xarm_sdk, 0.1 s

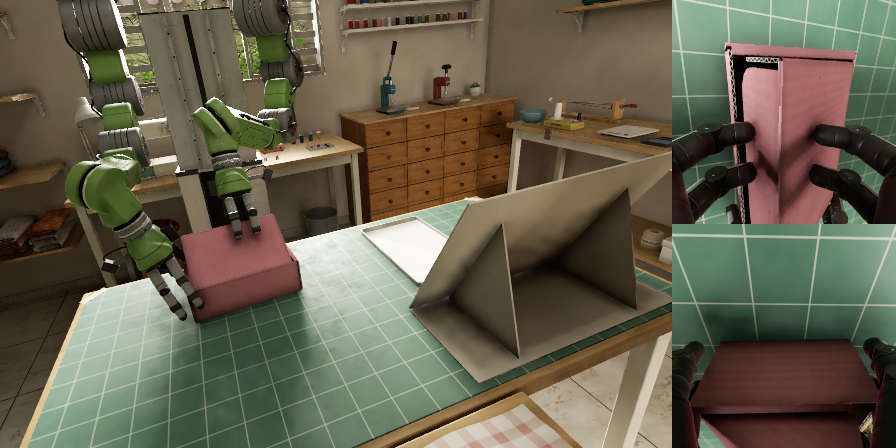R 492 -75 43, -5 34 -94, -99 -14 0, 126, tips 19 -74 147, 18 74 146, -18 78 144, -18 -76 145. L 441 57 105, 36 6 -93, 92 14 36, 42, tips 18 29 130, 18 -29 131, -18 -29 132, -18 28 131. Base. Camera 1206 88 453, -89 19 -41, 25 96 -9
right.set_servo_cartesian([492.2, -75.5, 42.5, -179.9, 20.3, -81.7])
right.set_gripper_position(850)
right.move_thumb(18.7, -74.2, 146.8)
right.move_index(18.4, 74.4, 146.5)
right.move_middle(-18.4, 78.2, 144.1)
right.move_ring(-18.4, -75.9, 145.3)
left.set_servo_cartesian([441.0, 56.9, 104.9, 158.8, -0.3, 98.5])
left.set_gripper_position(281)
left.move_thumb(18.3, 28.6, 130.5)
left.move_index(18.4, -29.1, 131.0)
left.move_middle(-18.4, -29.4, 131.5)
left.move_ring(-18.4, 28.4, 130.6)
base.move(0.0, 0.0, 0.0)

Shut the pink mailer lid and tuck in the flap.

right.set_servo_cartesian([489.9, -76.0, 31.9, -179.4, 19.8, -81.6])
right.move_thumb(18.7, -74.4, 147.0)
right.move_index(18.4, 73.5, 146.4)
right.move_middle(-18.4, 34.8, 154.2)
right.move_ring(-18.4, -35.5, 154.4)
left.set_servo_cartesian([436.8, 55.9, 92.0, 154.2, -0.1, 98.5])
left.set_gripper_position(180)
left.move_thumb(18.3, 27.1, 130.7)
left.move_index(18.4, -26.1, 130.0)
left.move_middle(-18.4, -26.5, 129.7)
left.move_ring(-18.4, 27.5, 131.4)
